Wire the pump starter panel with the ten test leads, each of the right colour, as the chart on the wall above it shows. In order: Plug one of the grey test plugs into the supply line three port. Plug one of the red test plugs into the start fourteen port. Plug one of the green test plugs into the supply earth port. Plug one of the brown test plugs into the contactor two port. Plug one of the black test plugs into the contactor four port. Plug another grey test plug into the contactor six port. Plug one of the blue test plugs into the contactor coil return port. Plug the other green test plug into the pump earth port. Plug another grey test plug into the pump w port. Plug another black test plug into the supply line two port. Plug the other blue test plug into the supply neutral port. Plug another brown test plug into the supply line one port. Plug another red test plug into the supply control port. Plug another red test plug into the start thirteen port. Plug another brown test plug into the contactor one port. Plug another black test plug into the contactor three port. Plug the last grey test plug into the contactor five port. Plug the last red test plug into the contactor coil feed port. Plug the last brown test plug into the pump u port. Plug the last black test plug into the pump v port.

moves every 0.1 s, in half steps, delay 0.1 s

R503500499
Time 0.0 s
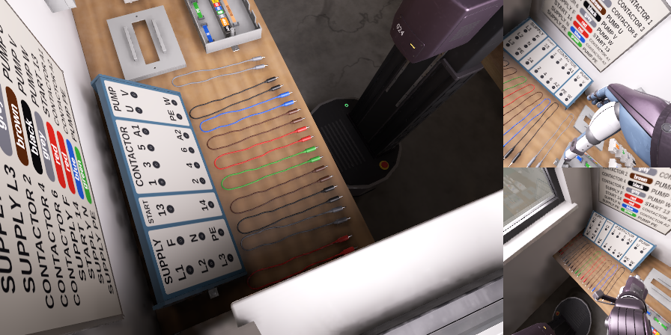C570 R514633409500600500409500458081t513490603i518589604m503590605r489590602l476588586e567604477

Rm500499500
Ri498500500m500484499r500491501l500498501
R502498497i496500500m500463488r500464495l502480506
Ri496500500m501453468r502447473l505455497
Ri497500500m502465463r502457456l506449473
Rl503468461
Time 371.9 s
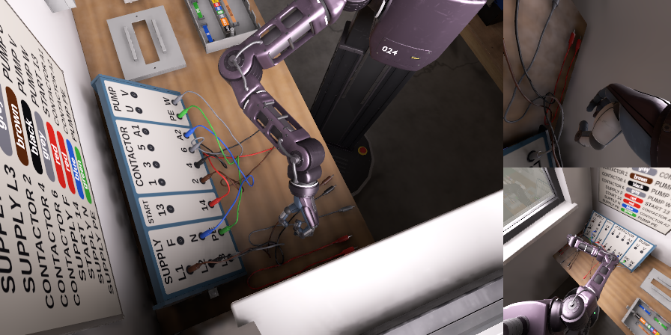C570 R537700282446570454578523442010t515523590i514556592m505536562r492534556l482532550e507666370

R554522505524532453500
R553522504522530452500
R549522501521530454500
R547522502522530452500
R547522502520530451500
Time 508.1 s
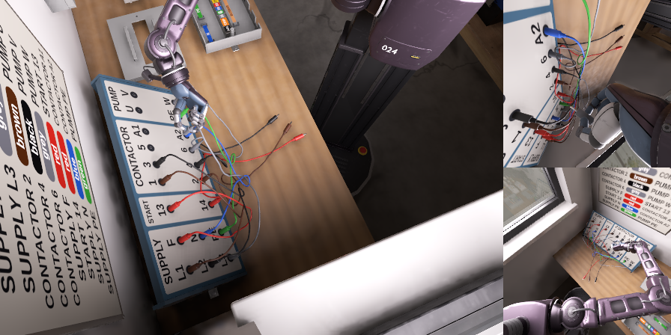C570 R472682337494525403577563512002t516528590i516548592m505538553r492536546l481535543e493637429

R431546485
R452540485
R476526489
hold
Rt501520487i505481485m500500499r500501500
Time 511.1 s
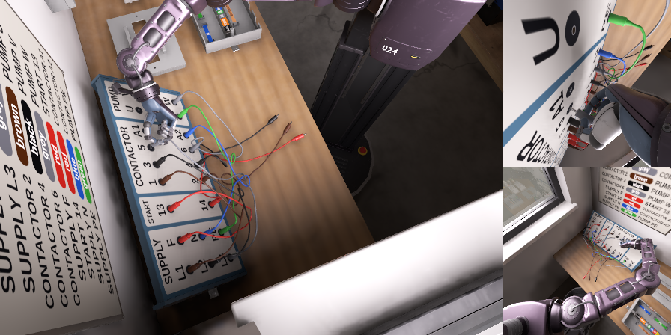C570 R454693334494523403569571513002t515528590i516548592m505538553r492537547l482535543e491642412

hold
hold
Ri503486490
Rt502512494i502489493
hold
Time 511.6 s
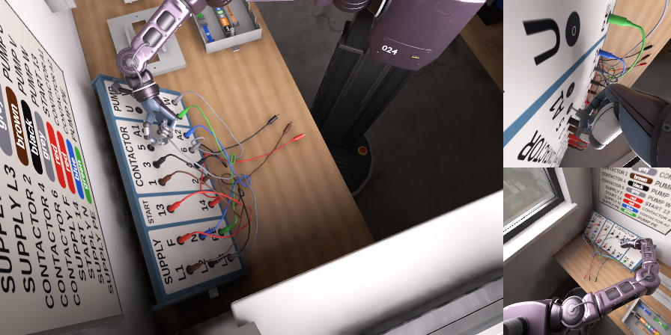C570 R454693334494523403569571513002t516528590i516547592m505538553r492537547l482535543e491642413

Rt502513494i502488492
Rt502511494
hold
Ri502489493
hold
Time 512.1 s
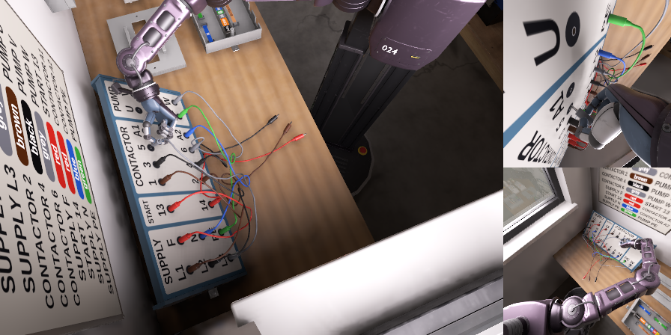C570 R454693334494523403569571513002t517528590i515547592m505538553r492537547l482535543e491642413

hold
Rt500513494i502488492
Rt501515492i503486490
R503498499t501518490i503484488
R507494500t501515492i502486490
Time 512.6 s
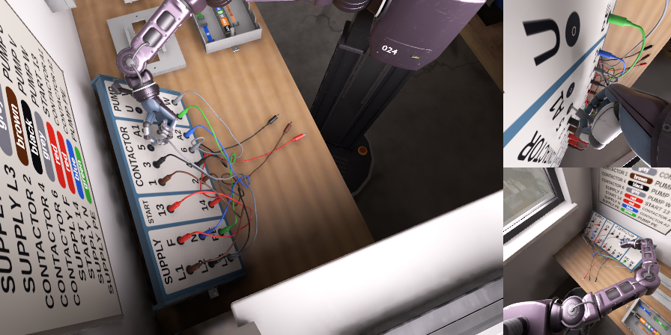C570 R454693334494523403569571513002t516528590i515547592m505538553r492537547l482535543e491642413

Rt501511494i502489493
hold
hold
hold
hold
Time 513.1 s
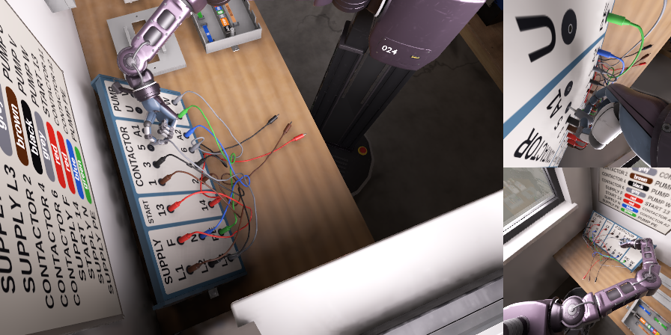C570 R454693334494523403569571513002t516528590i518547592m505538553r492537547l482535543e491642413

hold
R504498501
hold
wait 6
R504498498503500499500
R504500493504502498500
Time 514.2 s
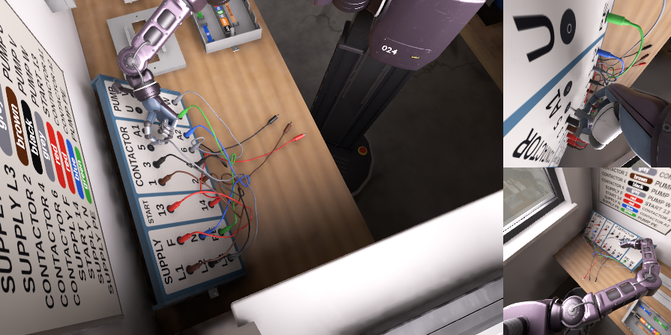C570 R455693334494523403569571513002t516528590i518547592m505538553r492537547l482535543e491642414

R507500490507504497500
R508500488507506497500
R508500488507506497500
R504502491
R502502494
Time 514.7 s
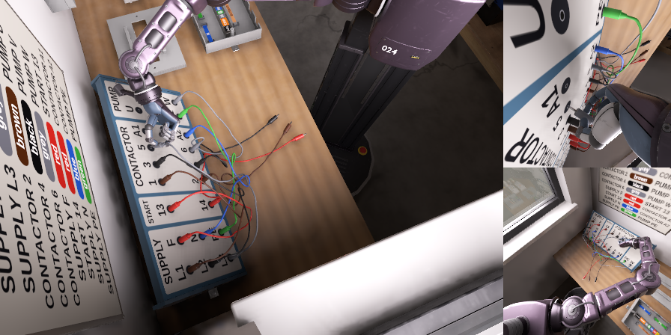C570 R455693332491528404571569514002t516528590i518547592m505538553r492537547l482535543e491641412

R499504497501500498500
Rt502512495i500488492
R500502500
R500502500t503513494
R499502497t503516491i503486490
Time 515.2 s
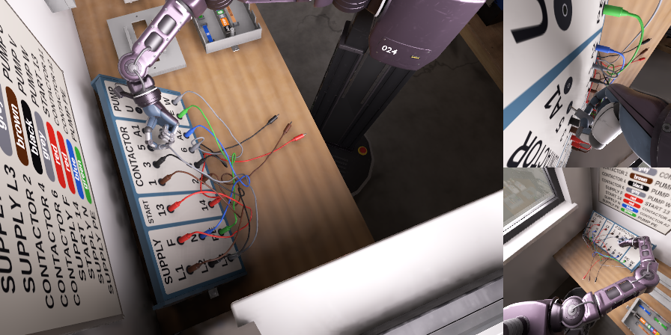C570 R455694331491529405572568514003t516528591i516547592m505538553r492537547l482535543e491642410

R499504497t504519489i504484488
R503500499t504521487i505482486
hold
hold
hold
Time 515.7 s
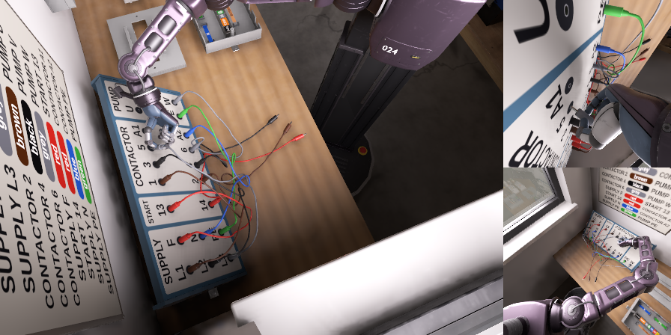C570 R455694331491529405572568514002t516528590i515547592m505538553r492537547l482535543e491642410

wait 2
R502500501t504523485i505480484
R501500506t504525483i506479482
R500500507
R500500507
R500502507
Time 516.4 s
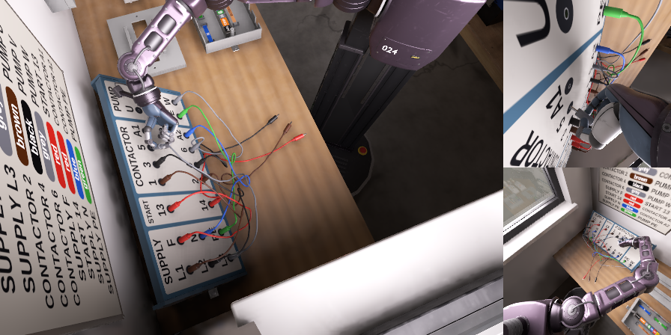C570 R455694332491529405572568514002t516528591i515547592m505538553r492537547l482535543e491642411

R499502509
R499502509
R496504509
R496504509
R496504509
